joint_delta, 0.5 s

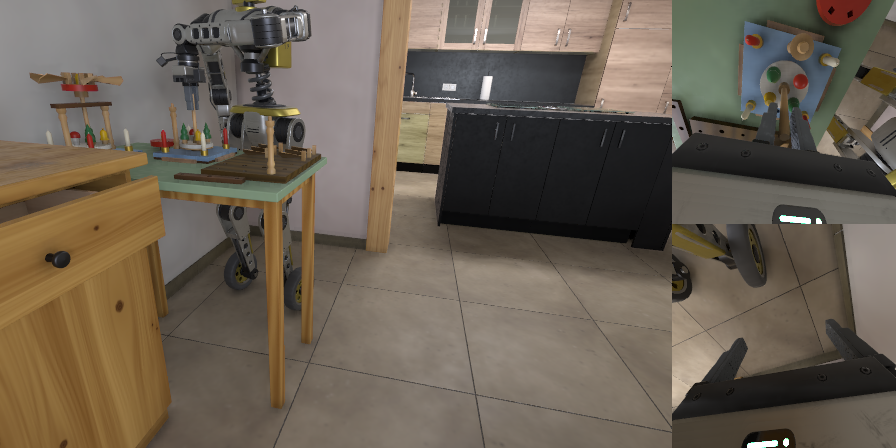R joints -31 15 -30 31 -34 2 -117, -143 -290 469, -7 5 -100, 6 -100 -5, 110. L joints 79 20 -91 107 -101 89 12, 365 17 946, 0 1 -100, -97 -26 0, 20. Torso joints 465. Base. Camera 1265 1021 1032, -83 -42 -36, -47 88 4

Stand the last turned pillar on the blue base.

R500500501500500500500500 L518501516508521517504507
